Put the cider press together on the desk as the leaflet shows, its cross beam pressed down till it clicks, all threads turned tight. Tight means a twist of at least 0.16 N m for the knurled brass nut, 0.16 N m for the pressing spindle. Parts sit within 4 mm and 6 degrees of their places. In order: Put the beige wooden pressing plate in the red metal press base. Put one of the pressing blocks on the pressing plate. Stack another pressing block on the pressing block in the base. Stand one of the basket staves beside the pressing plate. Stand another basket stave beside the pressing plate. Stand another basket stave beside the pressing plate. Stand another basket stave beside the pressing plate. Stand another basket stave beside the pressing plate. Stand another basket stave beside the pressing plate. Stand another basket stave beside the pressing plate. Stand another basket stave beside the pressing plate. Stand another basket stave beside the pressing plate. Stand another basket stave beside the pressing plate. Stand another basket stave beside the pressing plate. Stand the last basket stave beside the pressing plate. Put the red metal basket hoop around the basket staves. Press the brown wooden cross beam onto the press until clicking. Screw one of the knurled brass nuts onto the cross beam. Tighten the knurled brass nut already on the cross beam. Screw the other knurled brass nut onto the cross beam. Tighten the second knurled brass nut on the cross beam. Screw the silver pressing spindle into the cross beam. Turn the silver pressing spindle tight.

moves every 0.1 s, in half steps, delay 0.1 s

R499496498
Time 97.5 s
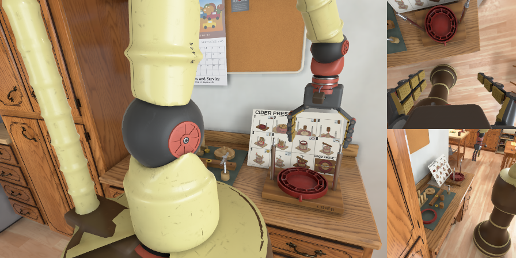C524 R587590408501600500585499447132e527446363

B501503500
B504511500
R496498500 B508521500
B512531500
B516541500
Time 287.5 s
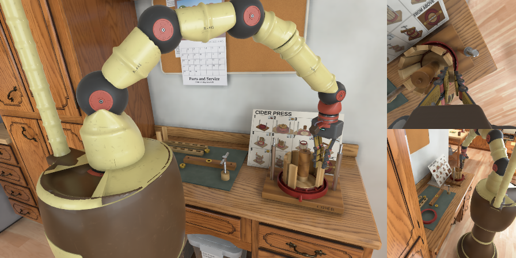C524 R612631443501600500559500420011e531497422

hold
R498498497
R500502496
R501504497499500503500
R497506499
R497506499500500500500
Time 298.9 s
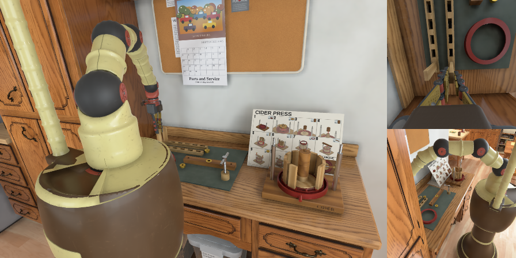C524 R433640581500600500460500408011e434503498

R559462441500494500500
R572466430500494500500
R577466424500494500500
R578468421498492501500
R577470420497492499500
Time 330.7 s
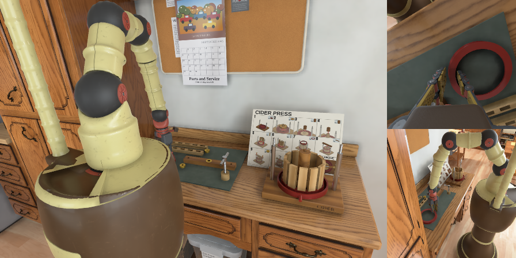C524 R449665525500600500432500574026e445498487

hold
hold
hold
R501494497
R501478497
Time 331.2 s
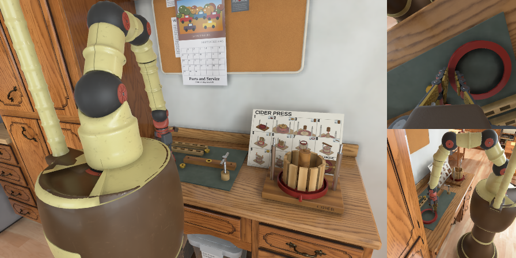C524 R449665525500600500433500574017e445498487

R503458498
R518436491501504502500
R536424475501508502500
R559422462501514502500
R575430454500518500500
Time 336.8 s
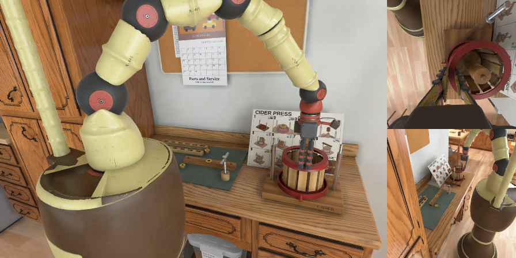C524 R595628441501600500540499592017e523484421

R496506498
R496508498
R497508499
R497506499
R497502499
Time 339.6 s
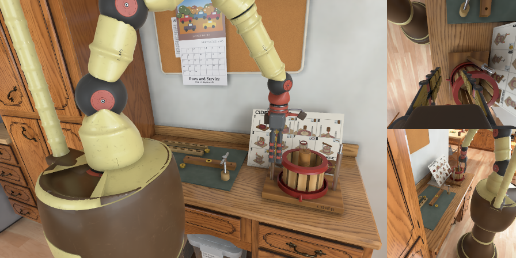C524 R568621451501600500540500592060e507470426

R417504575
R421500577
R422502581
R425502584
R425502584
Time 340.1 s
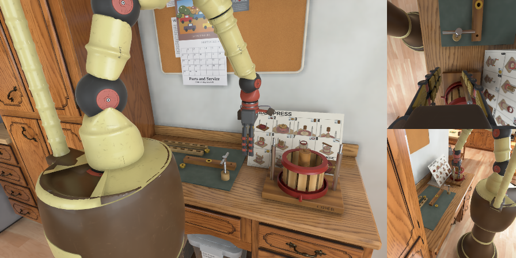C524 R547623471501600499540500592060e497467438

R428504584501498502500
R428506584
R428510584
R431514585
R433522584
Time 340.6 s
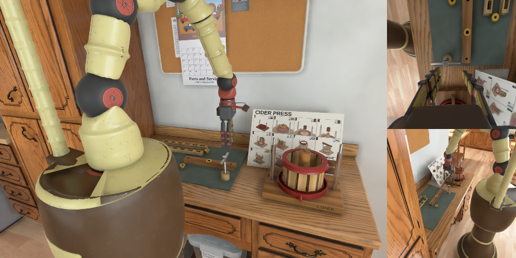C524 R528625494500600499539501592060e487469451

R433532581
R437544576
R443558570
R452570562
R464582547
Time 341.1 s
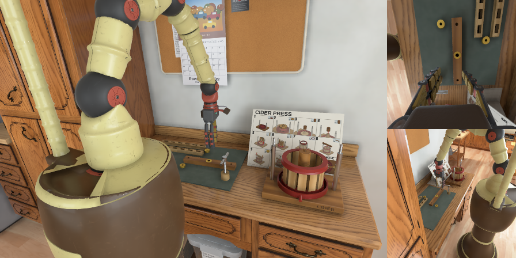C524 R511636515500600499539501592060e480479467

R475582531
R486574516
R495556508
R498538501
R500520500
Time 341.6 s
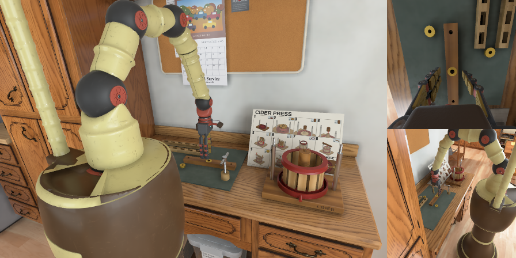C524 R504656523500600499539501592060e479495478

hold
R501500497
hold
hold
R508508497
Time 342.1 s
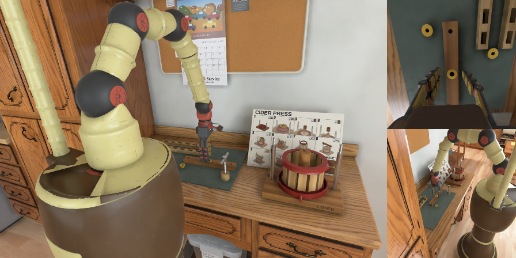C524 R504659523500600500539500592060e480498478

R511520495
R508530495
R505532497502500499500
R501524497
R501514497
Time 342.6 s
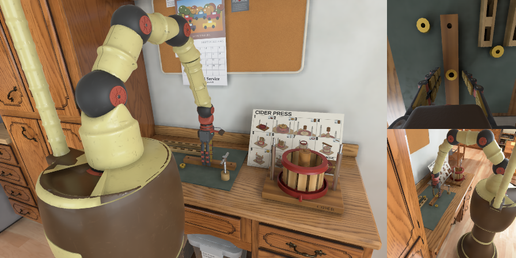C524 R506665523500600500539500592060e482503480

hold
hold
R500496496500500500468
hold
hold
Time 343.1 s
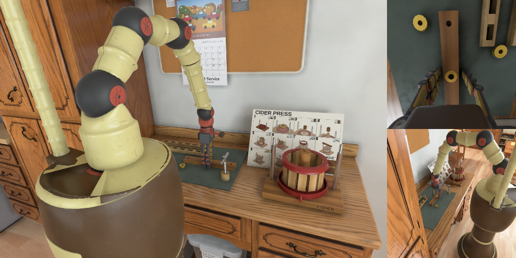C524 R506667523500600500539500592060e482505480

hold
hold
hold
hold
hold
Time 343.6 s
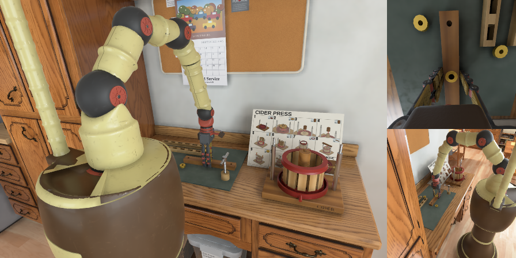C524 R506667523500600500539500592041e482505480

hold
hold
R501494497
R501478497
R502456499
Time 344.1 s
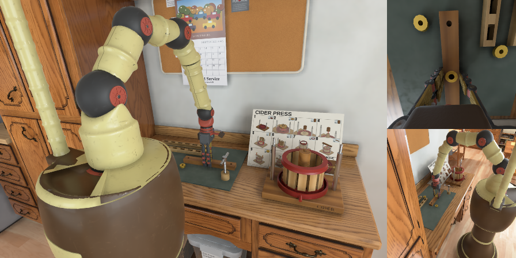C524 R506667523500600500539500592039e482505480

R500426500
R501404497
R502388496
R506384494
R512384490
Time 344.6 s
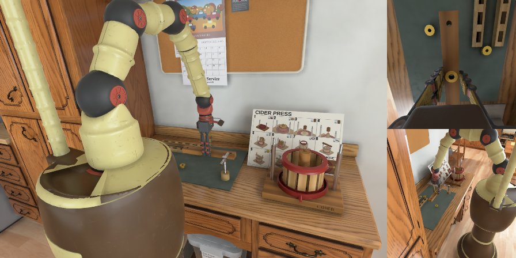C524 R506648523501600501539499592039e479489474

R521386484
R533390477
R544396469
R558408460
R570422453
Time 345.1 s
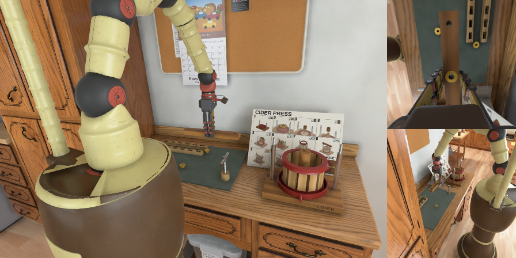C524 R512620518501600501539499592039e476469461

R582440447
R590458440
R594472435
R595476437
R595478437
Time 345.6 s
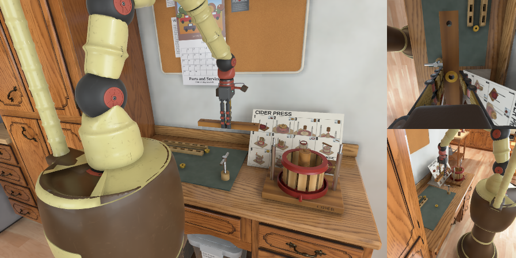C524 R534606504500600500539500592039e484462449

R594478435
R594480435
R595478437
R592480436
R593478438
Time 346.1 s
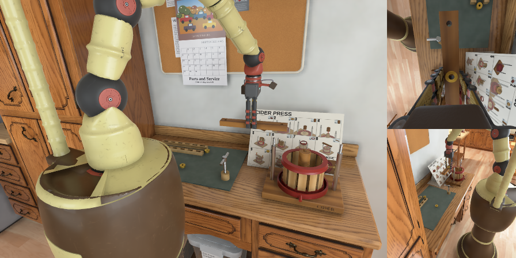C524 R559602488500600500539500592039e495463440

R593478438502502499500
R591480439
R590484437
R590486440
R585496440
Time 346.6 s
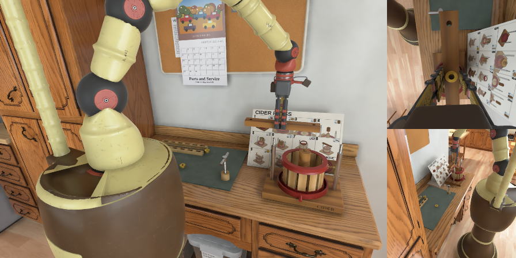C524 R584598471499600501540499592039e507468432

R579508445
R559526459
R536536475
R512534490
R501522497
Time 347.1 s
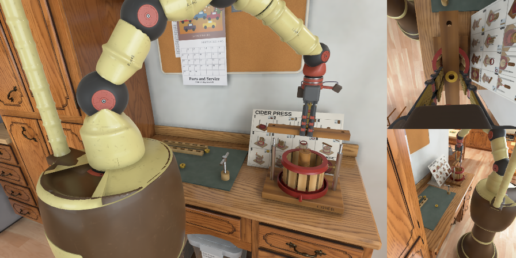C524 R603603459499600501540500592039e519478427

R496510500
R494502499
hold
R497496499
R497496499
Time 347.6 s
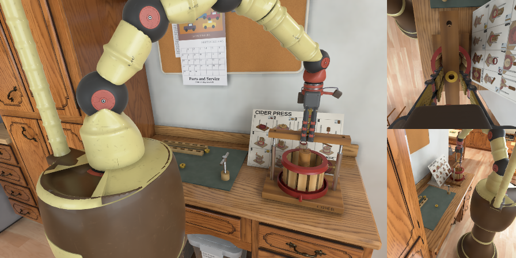C524 R603607458500600501540499592039e520480427

hold
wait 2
R494494499
R493494500
R493494500
hold
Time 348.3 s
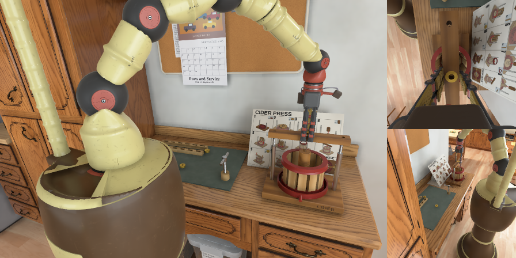C524 R603607458500600501540499592039e520479427

R496494500
hold
hold
R496498498499500498500
R498502497
R497504499
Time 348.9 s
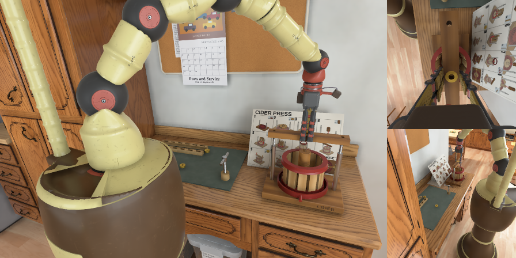C524 R603607459500600500540500592039e520479428

R497506499
R497506499
R497506499
R496506500
R497508499
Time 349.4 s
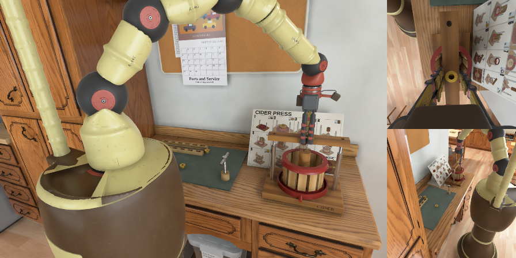C524 R603610458501600500540500592039e520481428

R497508499
R497506499
R497506499
R496506500
R497506499
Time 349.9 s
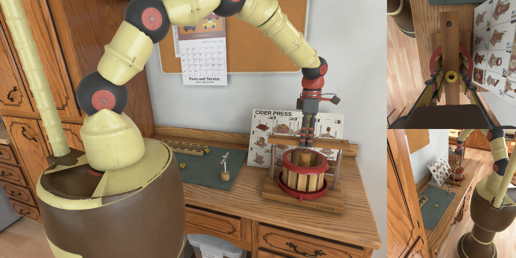C524 R603613458501600500540500592039e521483428

R497506499
R497508499
R497508499
R497506499
R497506499
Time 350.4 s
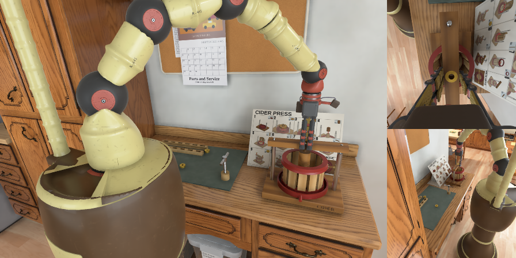C524 R603616458500600500540500592039e522485429

R496506500
R496508500
R497506499
R497496499500500500500
hold
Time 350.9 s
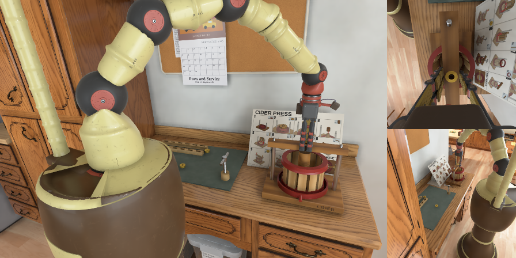C524 R603618458500600500540500592039e523486429

hold
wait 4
R497500499
R497506499
R497510499499500498500
R497514499
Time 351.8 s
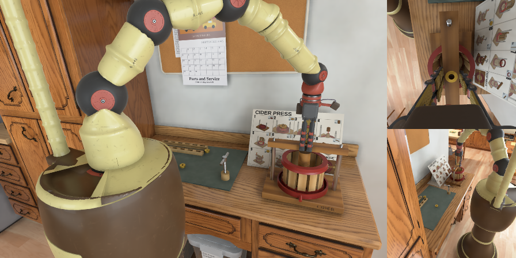C524 R603618458500600500540500592039e523486429

R497518499
R497522499
R497524499
hold
hold
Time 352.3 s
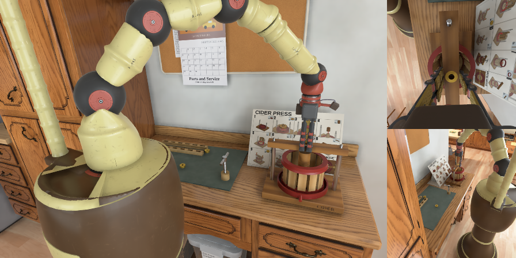C524 R603618458500600500540500591039e524487429

R497510499
R497500499
R497494499
R497488499
hold
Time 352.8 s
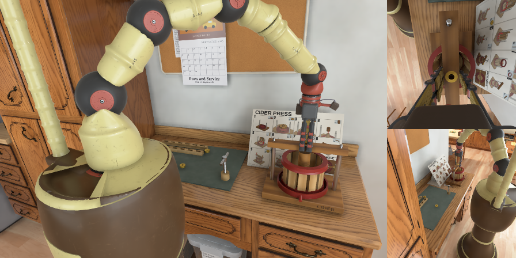C524 R603618458500600499540501591039e523486429

hold
R494492499
hold
hold
hold
R494494499500500500510
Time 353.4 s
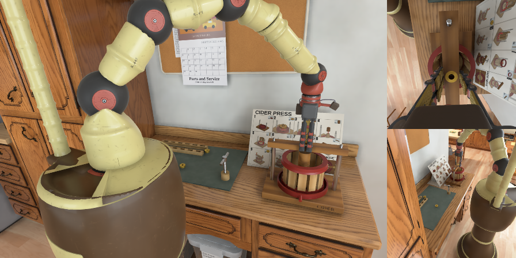C524 R603618458500600499540501591039e523485429

hold
hold
hold
hold
hold
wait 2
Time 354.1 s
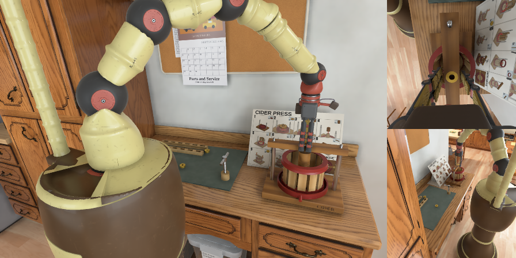C524 R602617458500600499540501591050e523485429

R497490499
R497470499502500499500
R497446502502498499500
R491426508
R480420517500494500500
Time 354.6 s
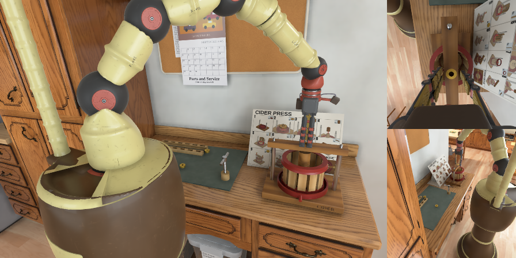C524 R602611459501600500540500592049e521482428

R464430533500488500500
R446450549500482500500
R432478565498478501500
R427500571498478501500
R423520573500476500500
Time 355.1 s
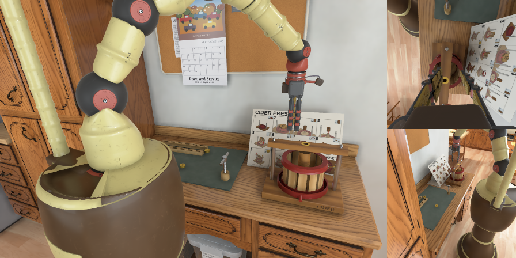C524 R590598471501600499527500596049e511471432

R425530572501476502500
R425538568501478502500
R426540566501478502500
R425542568500476500500
R428540570502476499500
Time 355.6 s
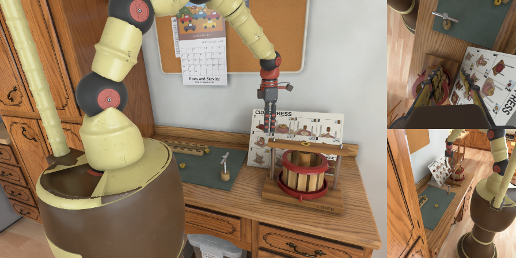C524 R571608490501600499506501600049e504472443

R427542568502476499500
R426542566501478502500
R427542568501478502500
R428542570501476502500
R427542568502476499500
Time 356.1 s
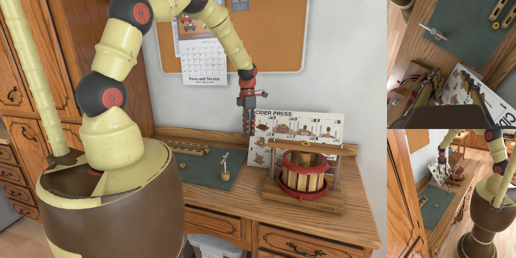C524 R554619507501600499486501599049e498477455

R427542568502478499500
R427542568503478501500
R429542567501476502500
R429542567500476500500
R430542569502476499500
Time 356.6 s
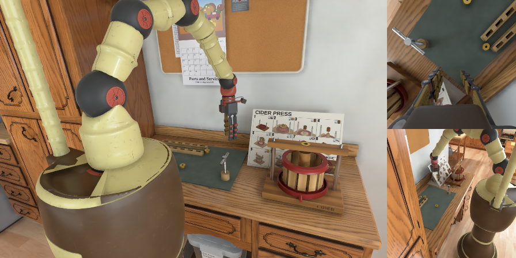C524 R534633528501600499463501593049e491486469

R429544567503476501500
R431546566503478501500
R432548565503478501500
R436552563501478502500
R442554558501478502500
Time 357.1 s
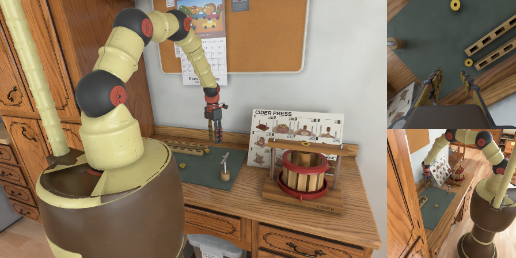C524 R515646546501600499444501583049e482498482

R450556549503480501500
R464552533503482501500
R477542520503488501500
R489528509503494501500
R497516502
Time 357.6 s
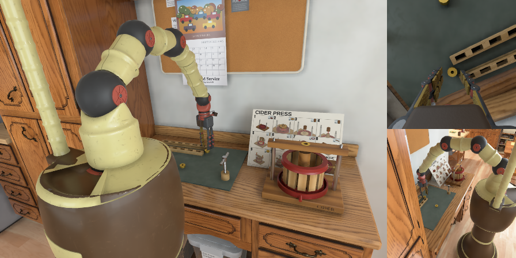C524 R505660557501600499432501573049e476513491

hold
hold
hold
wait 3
R502496496
R504498495
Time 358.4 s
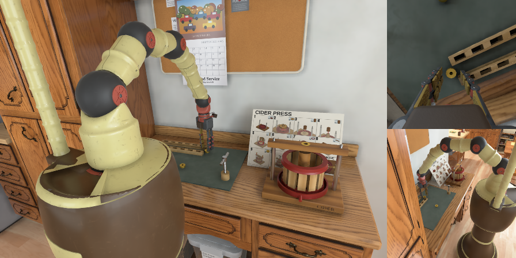C524 R504662557500600500432501573049e476515491

R504498495
R502496496
hold
hold
R501498497
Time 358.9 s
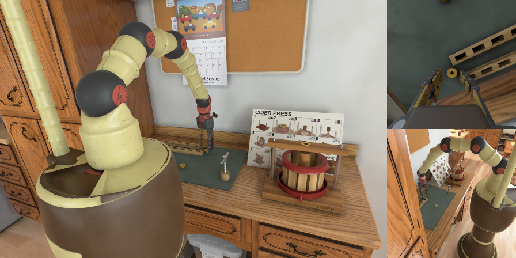C524 R505662557500600500432501573049e476515491

R502502499
R503506501
R502508499
R501508497
R501496497
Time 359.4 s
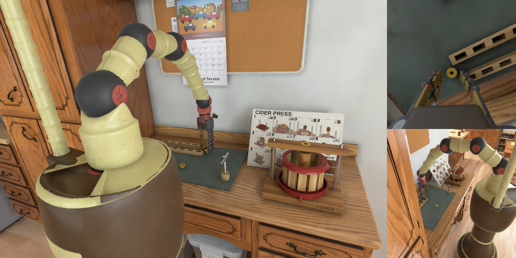C524 R505663557500600500432500573049e476516492

hold
hold
hold
hold
hold
R500496496500496500494
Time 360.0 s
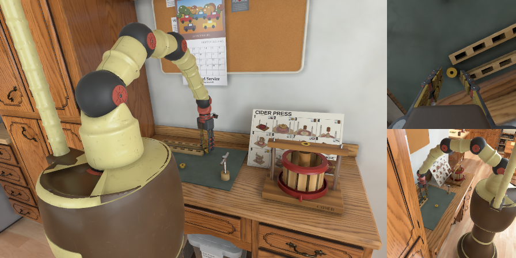C524 R506663557500600500432500573050e476516492

R497496495503482501500
R497496495503474501500
R500498496501482502500
R501502497
R501506497500498500500
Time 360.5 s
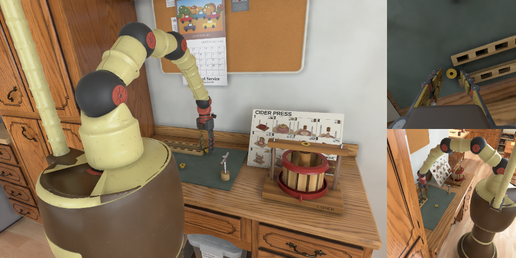C524 R505663557500600501423499563049e476516491

R501508497
R501508497
R501508497
R501506497
R501502497
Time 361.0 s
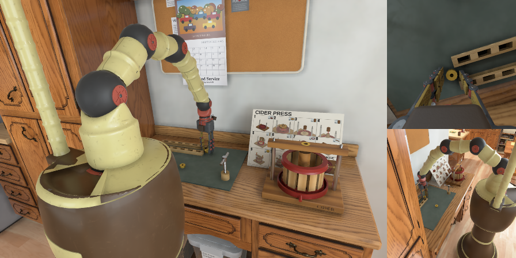C524 R505667557500600500422500563043e477518492

hold
hold
R499496498500500500476
hold
hold
hold
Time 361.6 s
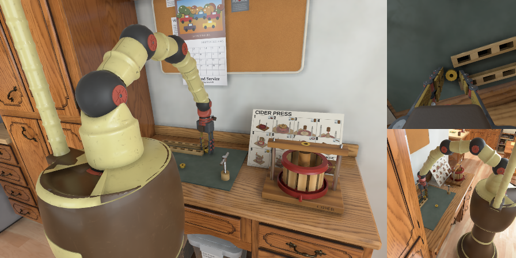C524 R505667557500600500422500563043e477519492

hold
hold
hold
hold
hold
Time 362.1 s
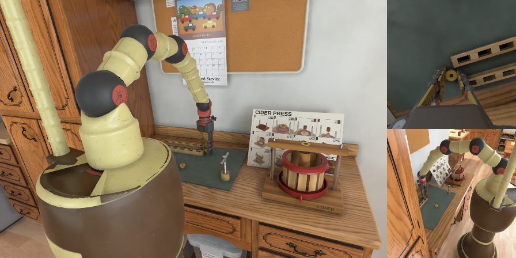C524 R505667557500600500422500563030e477519492

hold
R501494497
R501480497
R502460496
R513436487500504500500
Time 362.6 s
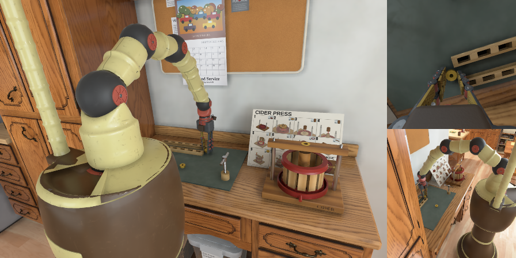C524 R505665557500600501422500563030e477518492

R526422474500506500500
R546420456500510500500
R562428441498514501500
R573442432498516501500
R577448431498516501500
